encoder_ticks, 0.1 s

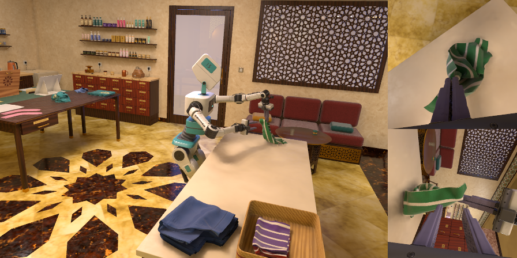R joints 64 47 -83 112 -35 -10 13, 542 21 185, 57 82 -4, 0 4 100, 40. L joints 95 4 -68 45 56 -112 92, 634 150 211, 17 30 -94, 86 -51 0, 2. Torso joints 299. Base. Camera 628 -2376 857, -24 92 -30, 96 27 5
2773,2584,1105,3328,1652,1935,2196,40,3129,2089,1277,2559,2683,779,3092,2,299,0,0,2048

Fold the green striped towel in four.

2776,2583,1103,3330,1662,1929,2201,40,3130,2082,1278,2553,2682,777,3101,0,299,0,0,2048
